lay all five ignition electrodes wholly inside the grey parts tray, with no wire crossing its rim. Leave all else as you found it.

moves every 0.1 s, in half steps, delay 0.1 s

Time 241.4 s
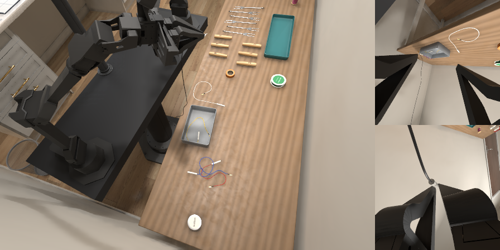C562 R502579347589531534464500593006 L466667420530565430591503542066

hold
hold
hold
hold
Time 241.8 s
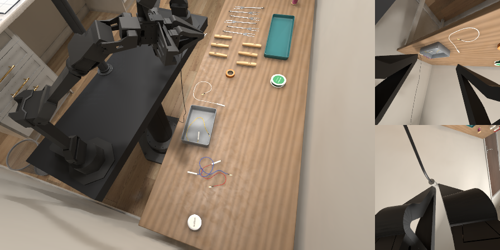C562 R502579347589531534464500593006 L466667420530565430591503542066

hold
hold
hold
hold
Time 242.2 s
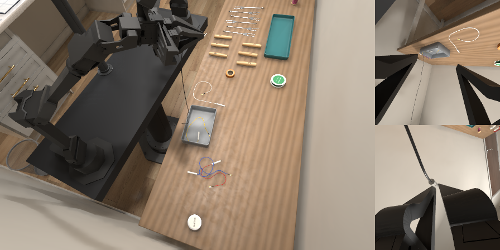C562 R502579347589531534464500593006 L466667420530565430591503542066

hold
hold
hold
hold
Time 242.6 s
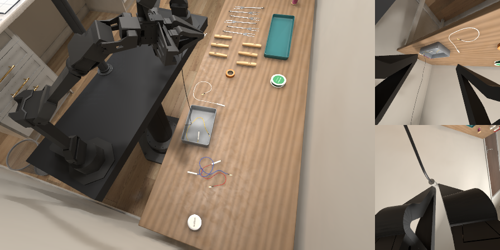C562 R502579347589531534464500593006 L466667420530565430591503542066

hold
hold
R473462500500500492500
hold
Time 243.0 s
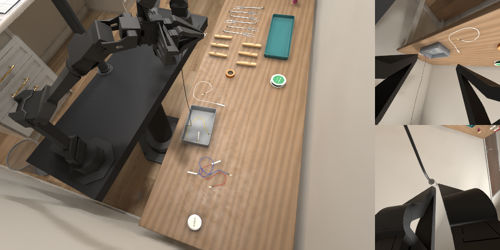C562 R502579347589531534464500593006 L466667420530565430591503542066

hold
hold
hold
hold
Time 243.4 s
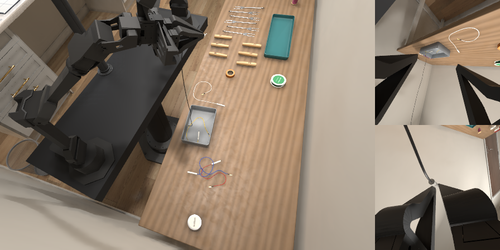C562 R502579348589532534464501593006 L466667420530565430591503542066

hold
R468466490500498492500
R462474482500498494500
R453488470497496497500
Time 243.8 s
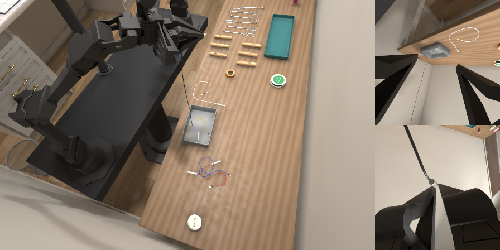C562 R502580347588532535463501593006 L466667420530565430591503542066

R448500467496494499500
R454508473497492501500
R469516484497490503500
R494524506498488506500
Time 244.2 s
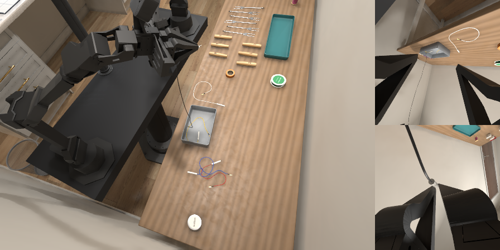C562 R498585343585537537460502591006 L466667420530565430591503542066

R516530528496486507500
R534536546495484509500
R547542559495484509500
R542538568496484507500
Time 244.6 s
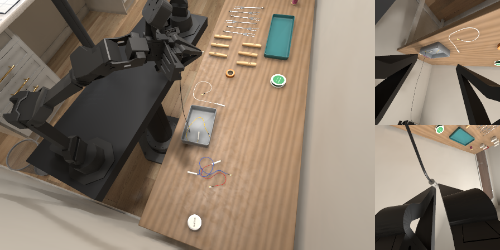C562 R503593348580543542453502588006 L466667420530565430591503542066

R534538572496484507500
R523544574496484507500
R511548577494482506500
R494542578494482505500
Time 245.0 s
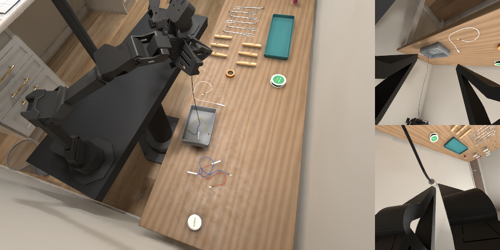C562 R508601359574548547446501584006 L466667420530565430591503542066

R480534578495482503500
R465528573495484503500
R451522569496484501500
R445522560496484499500
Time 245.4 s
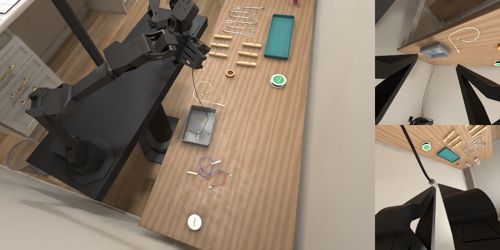C562 R505611370567554552438501579006 L466667420530565430591503542066

R441518553497484497500
R443520541497484497500
R447526527496484499500
R454534513496486501500
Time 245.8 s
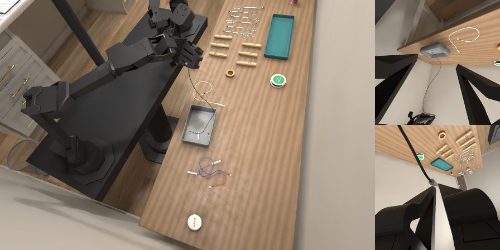C562 R500621378560558555432502573006 L466667420530565430591503542066

R463538499496488501500
R471546487495488503500
R480556477493488502500
R487570467492488506500
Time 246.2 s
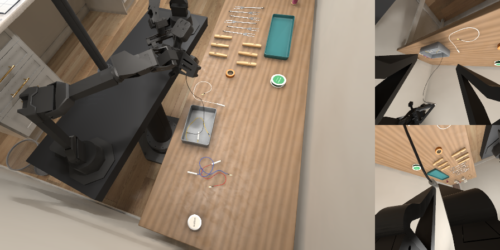C562 R496634378552564556426502567006 L466667420530565430591503542066

R494582460491490510500
R499586456490490512500
R504592453490492512500
R505596451490492512500
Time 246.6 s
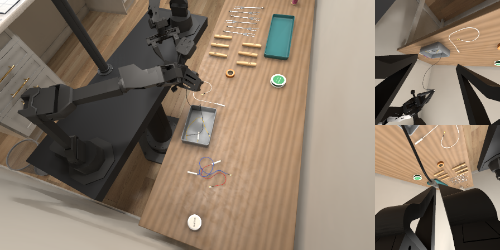C562 R496648371545570555422502562006 L466667420530565430591503542066

R505596449488492511500
R507596452488494511500
R506596456486496512500
R502598461486496512500
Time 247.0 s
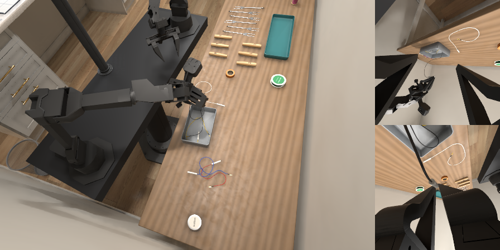C562 R497664364539576552419501559006 L466667420530565430591503542066

R499600462484496512500
R496604465484498512500
R493606470482498511500
R486606477482500511500
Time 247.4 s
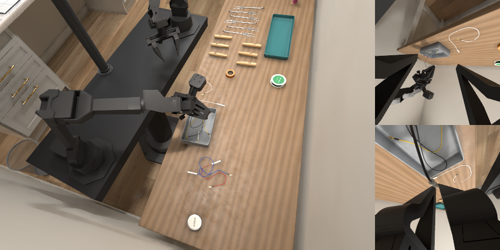C562 R496680359532583545418500557006 L466667420530565430591503542066

R481600481482500511500
R476586488484500510500
R477570495487500508500
R482550498490500505500
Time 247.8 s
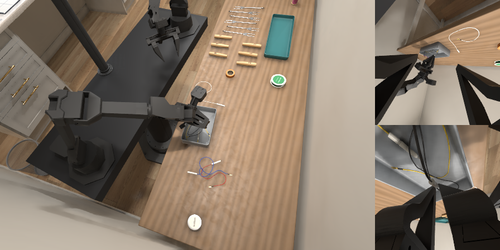C562 R493695356526589537418500557006 L466667420530565430591503542066

R485532500494500505500
hold
hold
R500500500
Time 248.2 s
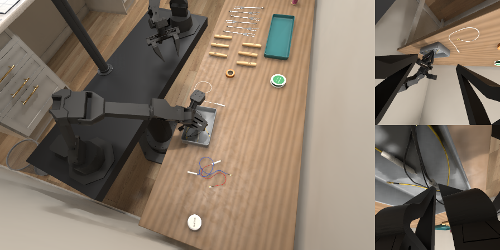C562 R491699356524590535418500557006 L466667420530565430591503542066

hold
R506478502502500494500
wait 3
R506478502502500494520
hold
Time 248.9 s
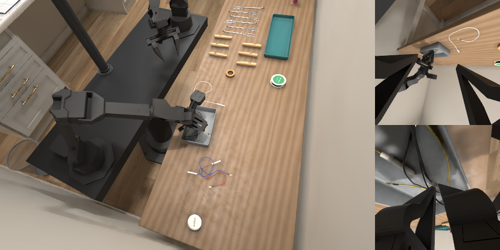C562 R491699356524590535418500557011 L466667420530565430591503542066

hold
hold
R506478500
R511470499499502496500
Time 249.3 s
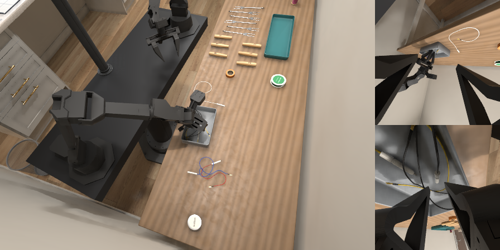C562 R491699356524590535418500557026 L466667420530565430591503542066

R518460497500502494500
R525434495501504490500
R529406494500504487500
R529388488498508487500
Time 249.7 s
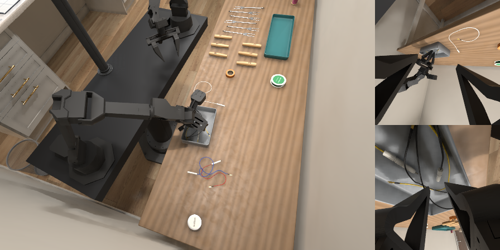C562 R492698356524591534418500558026 L466667420530565430591503542066

R526376485494514486500
R517388472484528484500
R507410456475542486500
R499430443468556482500
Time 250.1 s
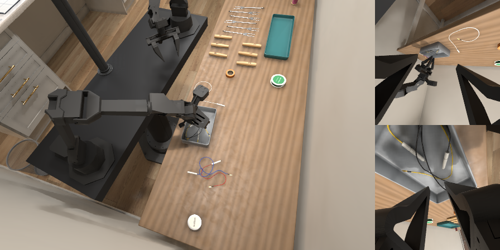C562 R494688352528592526425504566026 L466667420530565430591503542066

R494444433464566474500
R490458426465570464500
R489464421466570456500
R488468419474562448500
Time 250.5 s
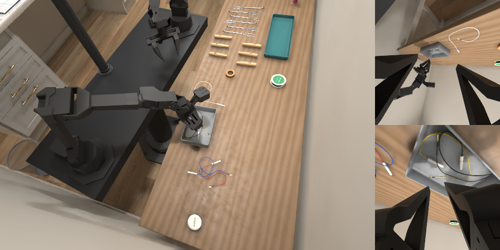C562 R493686341539592495456524587026 L466667420530565430591503542066

R484468417481554442500
R483470415490548438500
R480472410498542439500
R480474410508534440500
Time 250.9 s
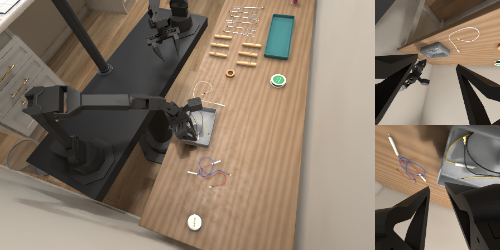C562 R490687328556577469496539592026 L466667420530565430591503542066

R480474410518530443500
R481476412525526447500
R481480414532524451500
R482492419533522460500
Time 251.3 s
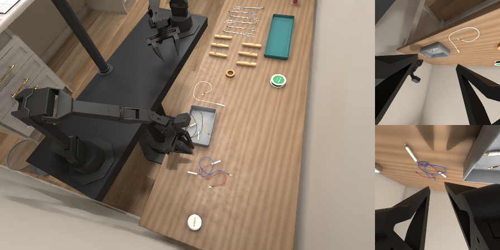C562 R487687314569563464525527593026 L466667420530565430591503542066

R481504427534520471500
R483522442528514484500
R487538456523510495500
R493542470514506502500
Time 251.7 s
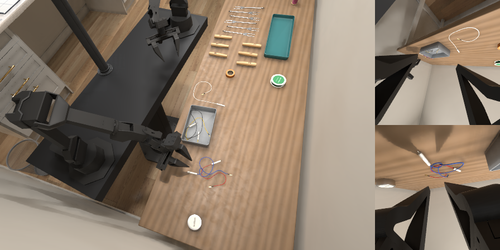C562 R484691303574559467538504592026 L466667420530565430591503542066

R495540482
R497526489503502505500
hold
R499504497
